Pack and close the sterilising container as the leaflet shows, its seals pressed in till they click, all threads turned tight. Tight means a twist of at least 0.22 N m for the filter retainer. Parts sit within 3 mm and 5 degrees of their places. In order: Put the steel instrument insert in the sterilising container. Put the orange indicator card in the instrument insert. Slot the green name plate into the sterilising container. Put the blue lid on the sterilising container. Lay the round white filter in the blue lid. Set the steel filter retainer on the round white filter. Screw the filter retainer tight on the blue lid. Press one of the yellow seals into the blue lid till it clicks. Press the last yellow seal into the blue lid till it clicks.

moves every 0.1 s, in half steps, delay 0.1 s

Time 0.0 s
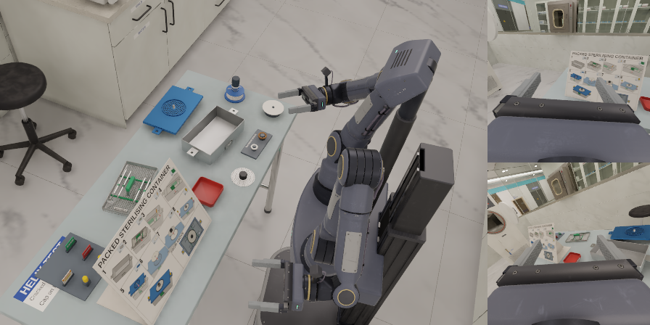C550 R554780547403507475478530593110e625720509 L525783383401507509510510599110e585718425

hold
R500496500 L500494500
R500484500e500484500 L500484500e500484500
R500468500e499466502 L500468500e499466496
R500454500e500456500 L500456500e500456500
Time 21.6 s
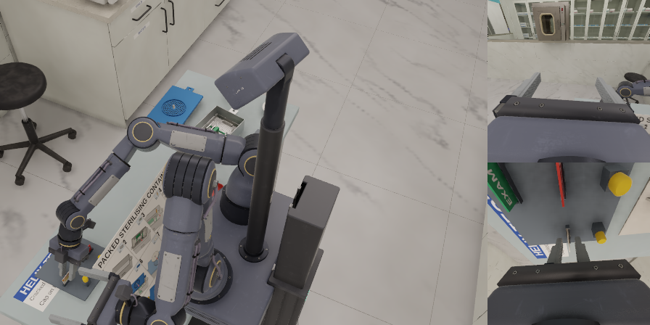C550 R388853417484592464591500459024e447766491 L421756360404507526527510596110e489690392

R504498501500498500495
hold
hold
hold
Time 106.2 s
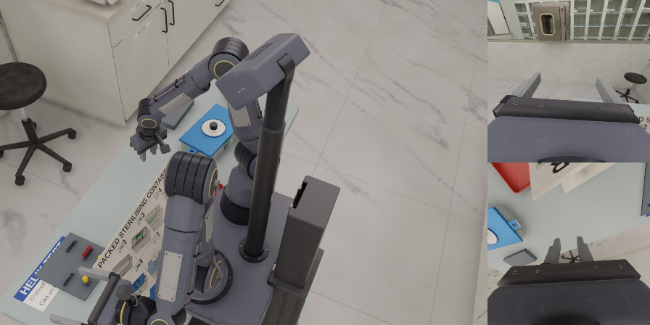C550 R442807503486598514434501425032e505694490 L422756360404507526527510596110e489690392

R462510438501434504500
R460512438500434506500
R462514437500434506500
R464516439500436506500
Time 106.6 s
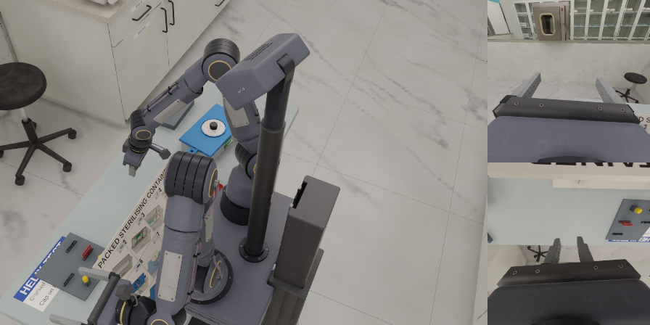C550 R433810489478597506478500403032e500696492 L422756360404507526527510596110e489690392

R462518437500434506500
R465520435498432506500
R467522436498434506500
R469524437496434507500
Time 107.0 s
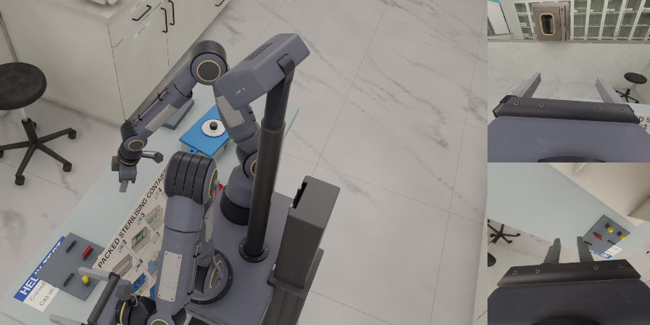C550 R425814476475596494526500403032e492701496 L421756360404507526527510596110e489690392

R471526437496434507500
R474528440496434505500
R476530439494434504500
R478534442494436504500
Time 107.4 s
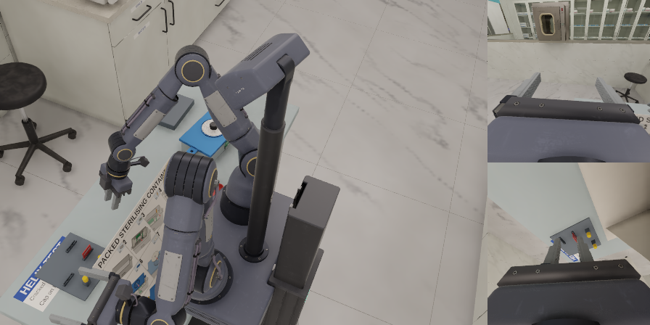C550 R418820462478595479569500428032e480710502 L421756360404507526527510596110e489690392

R479538442494436504500
R482542441492436504500
R482546441493444502500
R483556446497468501500
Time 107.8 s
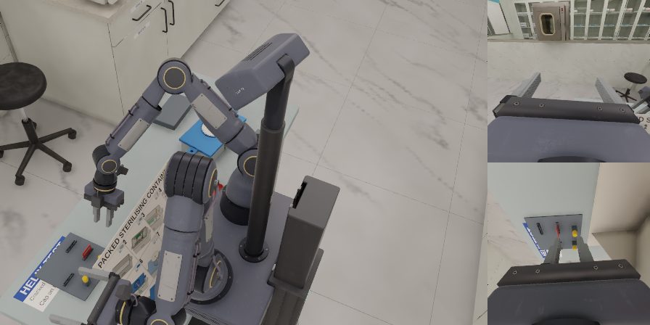C550 R413828449489593466595499468032e467725508 L421756360404507526527510596110e489690392

R485566446499488502500
R491556459
R495540477
R498518493
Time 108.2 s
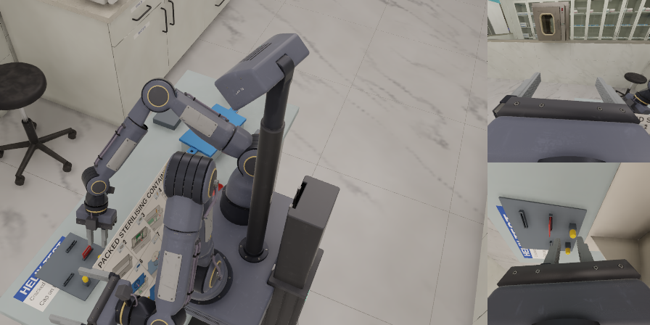C550 R409841438494593463599499483032e457738502 L421756360404507526527510596110e489690392

R503504499
R502498501
hold
hold
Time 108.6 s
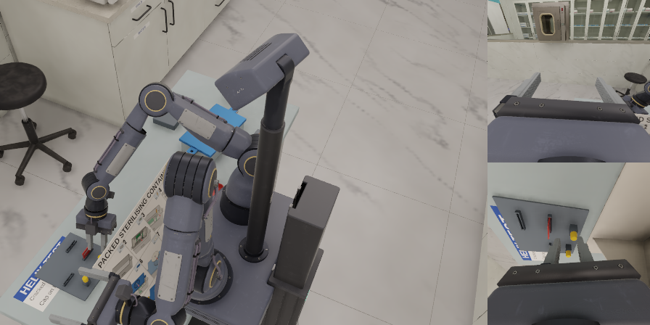C550 R409844437494593463598500483032e456739501 L421756360404507526527510596110e489690392

hold
hold
R504498501
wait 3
R509504492498498499500
R515510482498496499500
R513520479
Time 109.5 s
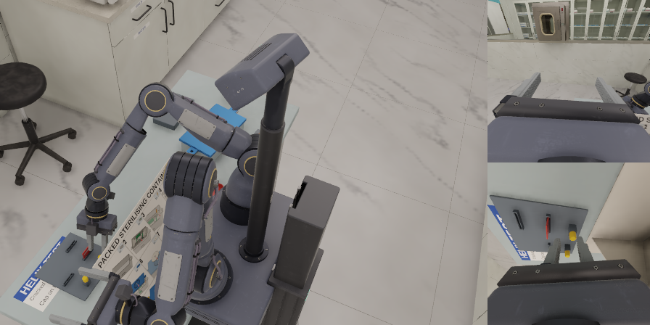C550 R410844436494593463599499484032e456739501 L421756360404507526527510596110e489690392

R508528482
R505528487
R501520492
R501510496
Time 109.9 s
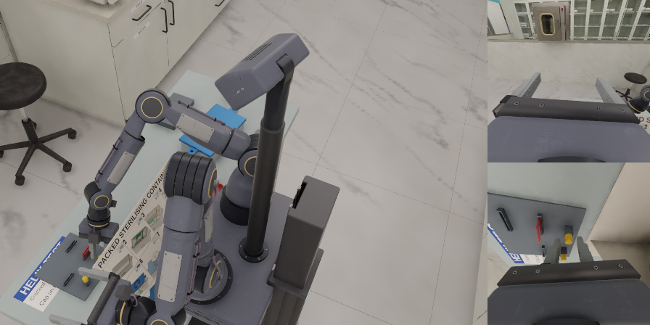C550 R411850432495593463599499484032e454743498 L421756360404507526527510596110e489690392

hold
R502500501
R502500501500500500468
hold
hold
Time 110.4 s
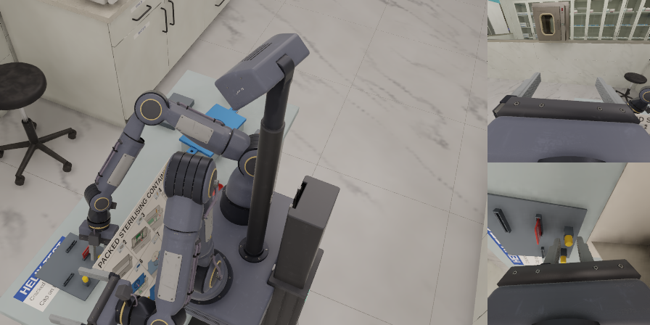C550 R411851432495593463599499484032e453744497 L421756360404507526527510596110e489690392

hold
hold
hold
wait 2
R502484501
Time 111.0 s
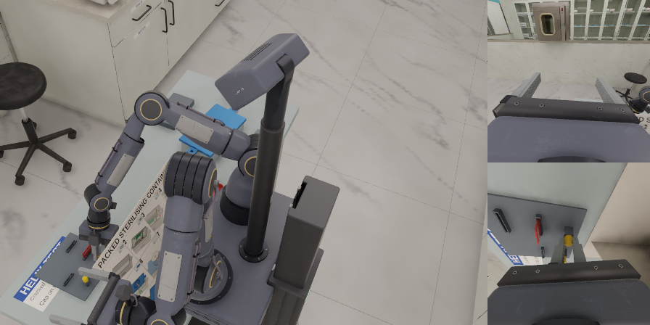C550 R411851432495593463599499484014e453744497 L421756360404507526527510596110e489690392

R502470501
R501456503500506500500
R502448507500516500500
R500430525500534500500
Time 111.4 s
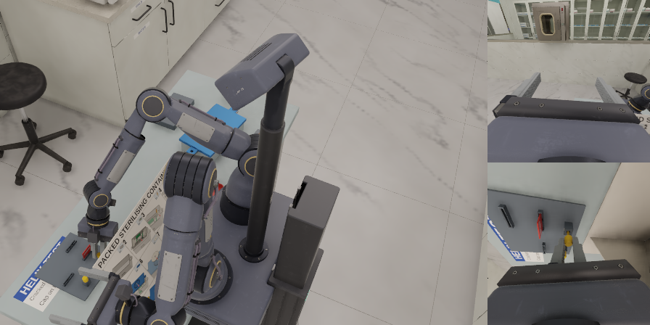C550 R411846432494593463598499483014e455740497 L421756360404507526527510596110e489690392

R500420549500552500500
R501420572500562500500
R505430584500562500500
R508438596500564500500
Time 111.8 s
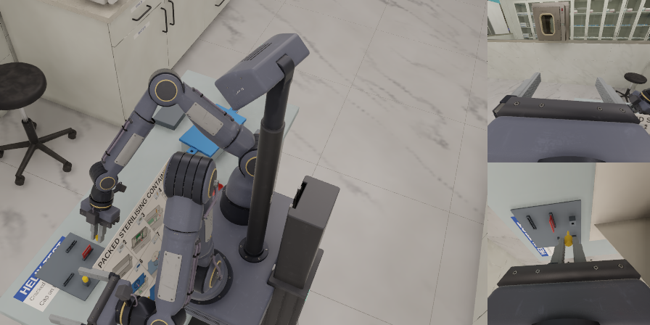C550 R411831441482593467587499451014e465723498 L421756360404507526527510596110e489690392

R511448599501564498500
R513454604501564498500
R519460606500564500500
R525466608500564500500
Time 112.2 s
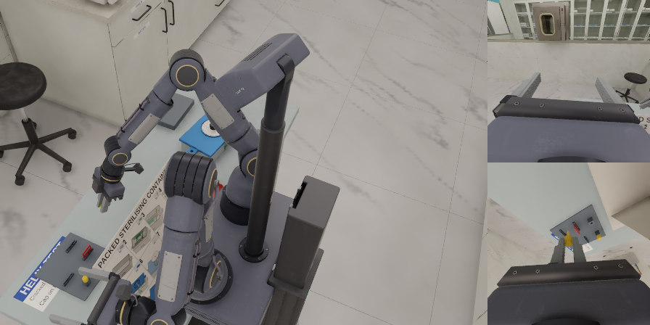C550 R412819462469593479555499416014e480709499 L421756360404507526527510596110e489690392

R528472605500562500500
R532476606503564499500
R539478608503566499500
R544482606500564500500
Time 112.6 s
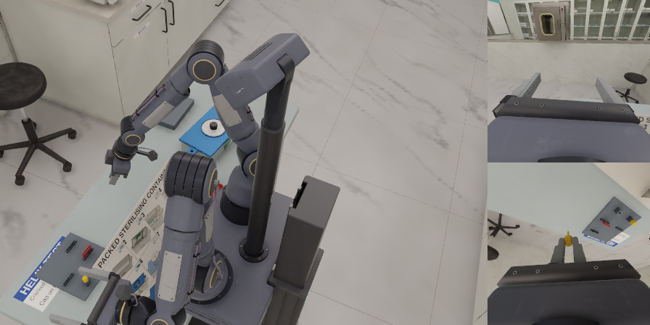C550 R418813486463593495510499400014e492701496 L421756360404507526527510596110e489690392

R551488606500564500500
R558496604503564499500
R561500595503564499500
R568504593500564500500
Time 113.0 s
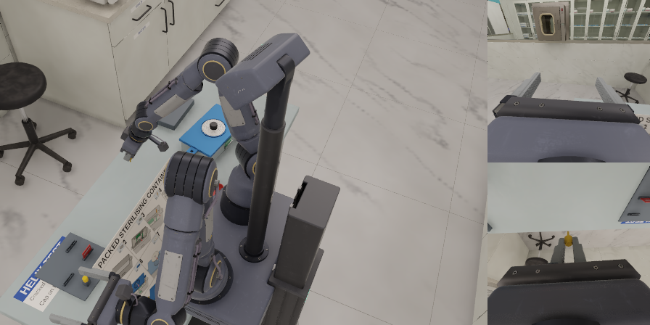C550 R428810508465593513463499407014e499697492 L422756360404507526527510596110e489690392

R574510586500562500500
R579518584503564499500
R584524577503564499500
R586532569501564498500
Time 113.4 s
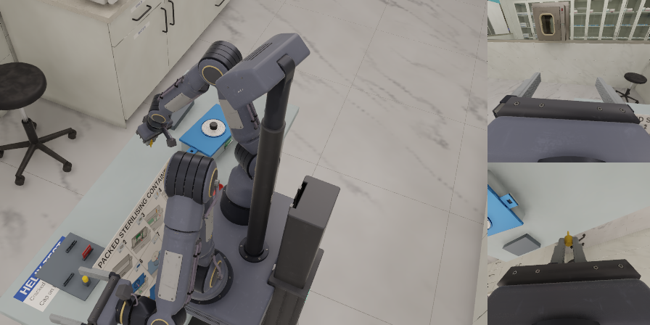C550 R443812527475593527424499435014e500696488 L422755360404507526527510596110e489690392

R590538564501564498500
R589546556500564500500
R588554547500564500500
R576564537501560498500
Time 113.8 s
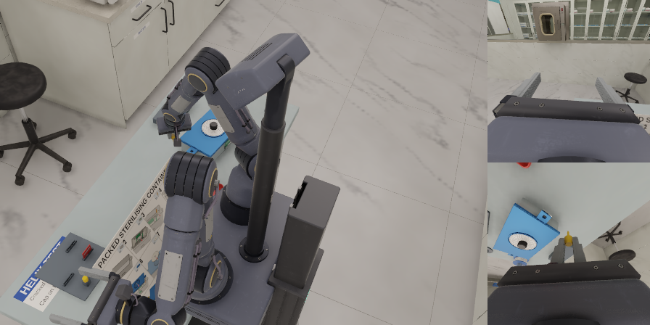C550 R462821541491593536403499478014e491700486 L422756360404507526527510596110e489690392

R559566524501552498500
R540556514500542500500
R520540505500526500500
R507520498500512500500
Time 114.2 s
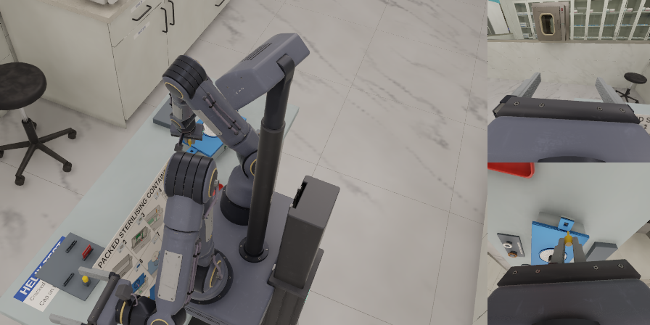C550 R475834547506593537402500517014e476710490 L421756360404507526527510596110e489690392

hold
hold
hold
hold
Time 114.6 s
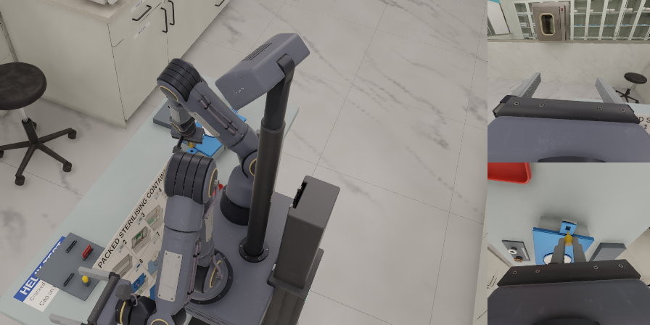C550 R476837547509593536403500523014e474712491 L421756360404507526527510596110e489690392

R502508501
R501516503
R501520503
R502520501
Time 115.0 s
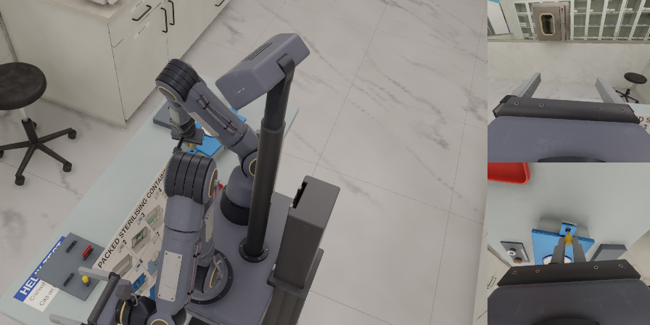C550 R476839547509593536403500523014e473714492 L421756360404507526527510596110e489690392

R503518499
R503518499
R504518501
R504518501500500500500
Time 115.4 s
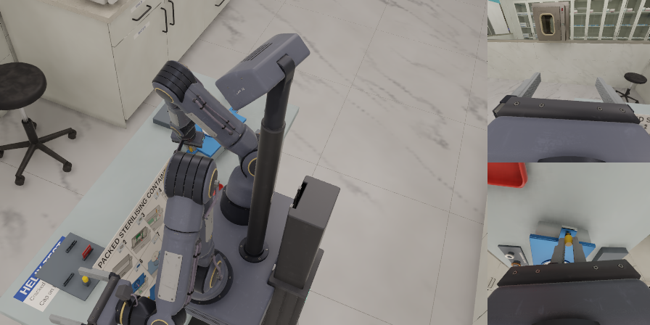C550 R476842547508593537403500523014e470717494 L422756360404507526527510596110e489690392

R504520501
R504524501
hold
hold
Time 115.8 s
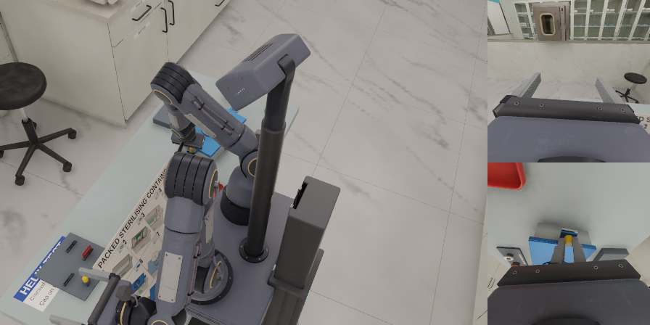C550 R476844547508592537403499523015e468718494 L422756360404507526527510596110e489690392

hold
R504506501
R504498501498500499510
R504496501
hold
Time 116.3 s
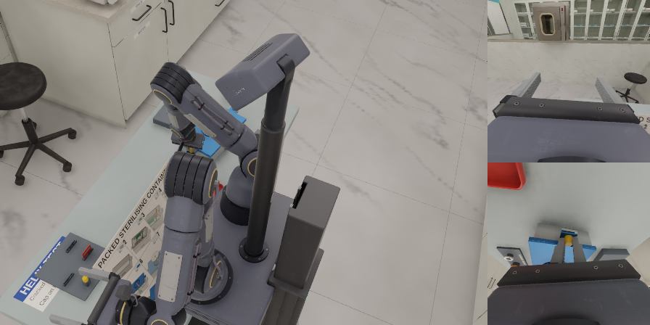C550 R476844547508593537403500523014e469718494 L421756360404507526527510596110e489690392

hold
R503496499
hold
hold
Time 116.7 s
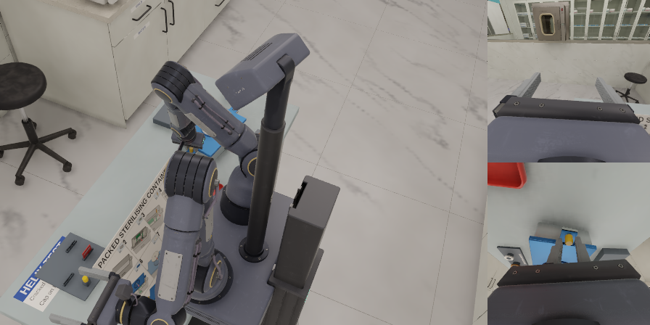C550 R476844547508593537403500523024e469718494 L421755360404507526527510596110e489690392

hold
R500482494
R496462486500496500500
R489440475500478500500
R482424466500458500508
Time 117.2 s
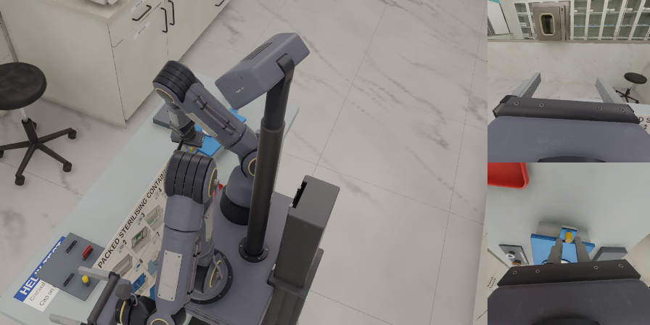C550 R475840546508593536402500522024e472715491 L421755360404507526527510596110e489690392

R469416456500446500500
R454416448502442501500
R442422442502440501500
R433432437500438500500
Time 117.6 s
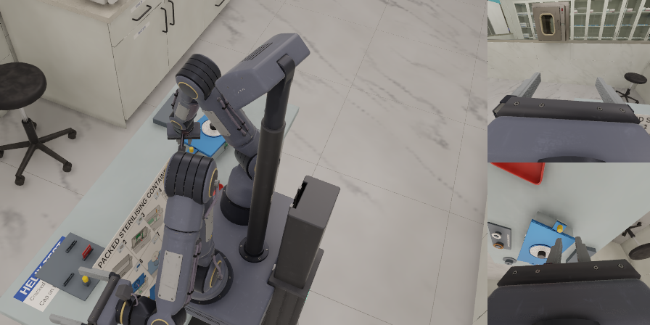C550 R468823537494593537401499485032e490700481 L422756360404507526527510596110e489690392

R425444434501438498500
R421454429502438501500
R419464422502436501500
R424474419500438500500
